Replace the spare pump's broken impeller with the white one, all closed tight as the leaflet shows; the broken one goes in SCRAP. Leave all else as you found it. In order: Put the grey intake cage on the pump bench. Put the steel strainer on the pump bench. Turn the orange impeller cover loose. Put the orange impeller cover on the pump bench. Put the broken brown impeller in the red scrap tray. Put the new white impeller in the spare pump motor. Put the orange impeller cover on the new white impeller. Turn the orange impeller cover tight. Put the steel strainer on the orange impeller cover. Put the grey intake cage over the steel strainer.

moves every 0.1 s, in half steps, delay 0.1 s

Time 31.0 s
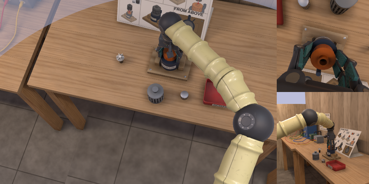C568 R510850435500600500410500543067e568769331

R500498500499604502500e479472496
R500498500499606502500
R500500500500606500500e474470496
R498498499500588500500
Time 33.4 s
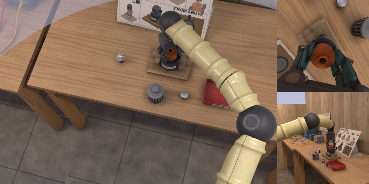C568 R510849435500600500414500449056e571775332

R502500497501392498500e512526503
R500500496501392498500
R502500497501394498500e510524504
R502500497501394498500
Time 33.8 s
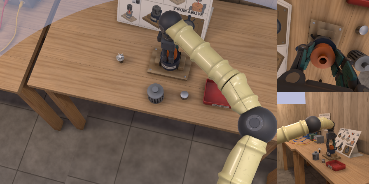C568 R510849435500600499476499403056e574780333

R502500497501392498500e511524502
R502500497503394499500
R502500497502396501500e509518501
R502500497502398501500e508520502
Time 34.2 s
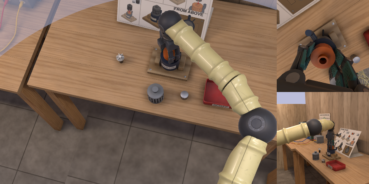C568 R510849435500600499553499415056e575785334

R502500497502398501500e512524500
R502500497502398501500
R502500497502398501500e510516499
R502500497502406501500e509518501
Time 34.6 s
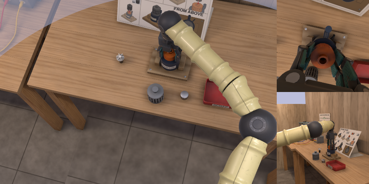C568 R510848435500600500597500475056e576789334

R501500498498440499500
R501500498498478499500
hold
hold
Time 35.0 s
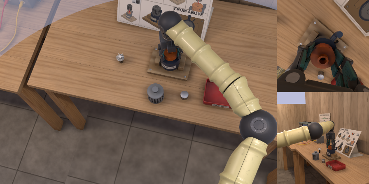C568 R510848435500600500599500511056e577791334

R501478498
R496458495e497482498
R475454487500498500500e491478499
R448472478500496500500e486484503
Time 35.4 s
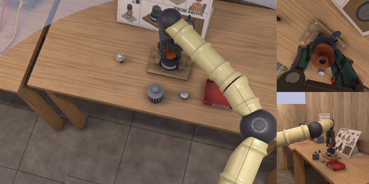C568 R509843434500600500599500511056e576789334

R423494469500492500500e480494509
R409512461500490500500e476500513
R406530459500490500500e471506517
R407538460500490500500e470512519
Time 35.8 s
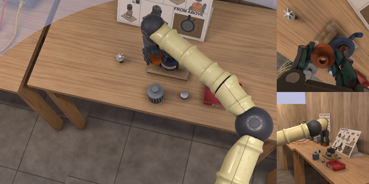C568 R492843427501600501598499517056e572787335

R411550462499490502500e469520521
R415558462499490502500e472526518
R425570466499490502500e471532520
R437576473500490500500e475538518
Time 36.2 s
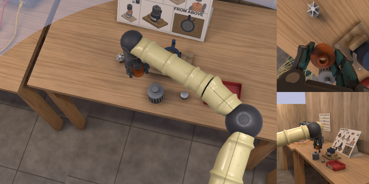C568 R473855418500600500597500525056e566790339

R457574483500492500500e482540515
R477568491e492538509
R491548495
R498530496
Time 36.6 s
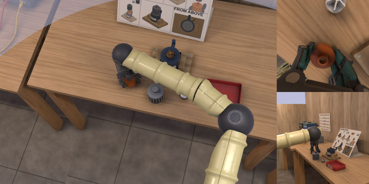C568 R465870415501600500596500529056e561799343

R500514500
R500508500
hold
hold
R500500500
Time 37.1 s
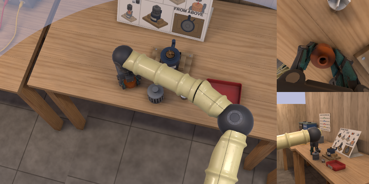C568 R465872415500600500596500529056e561800343

hold
hold
hold
R500500500500500500518
hold
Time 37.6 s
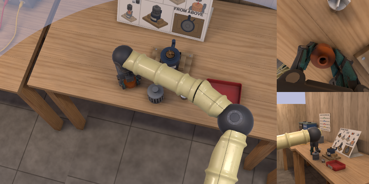C568 R465872415500600500596500529056e561800343

hold
R500500500
R500492500
R500472500
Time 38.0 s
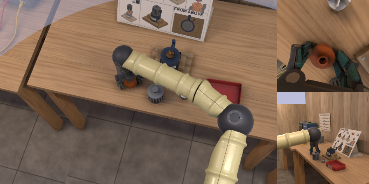C568 R465872415500600500596500529074e561800343

R500446500503502502500e506474494
R503420502512504503500e521462485
R510406504523508505480e533446476
R521404508531510507500e547438465
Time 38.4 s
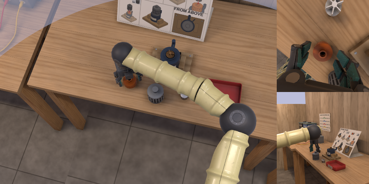C568 R465861415499600504596500528074e563794341

R532412513535512507500e558446458
R551424517537512509500e569458453
R566440522538512507500e573468449
R580460526539512505500e576484448
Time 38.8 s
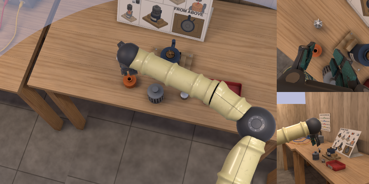C568 R472842418495595530598499519054e575782333

R588480528539514505500e579498447
R593494529539514505500e577506446
R591500528537512504500e573518449
R591500528536510503500e567524452
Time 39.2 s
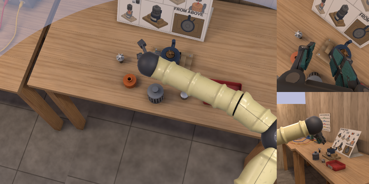C568 R491836424496582557600499509054e592781321

R583500525527508502500e557522457
R564492518513504501500e538512469
R538490511505502499500e520504482
R516494505
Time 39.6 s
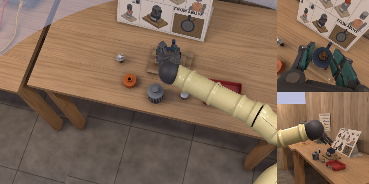C568 R509836429497570571600500503054e604785313

hold
hold
hold
R498510515
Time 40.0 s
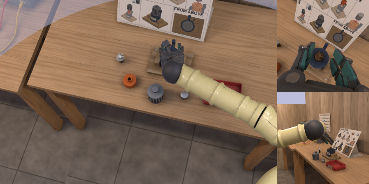C568 R511835430498569572600500503054e605785312

R497524528
R497538528e489524519
R497542520e492530516
R499536509e495524511
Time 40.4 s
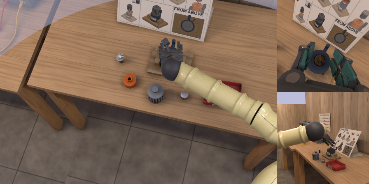C568 R510841435498570572600500503054e602787315

R498524503
R497512501
R500504500
hold
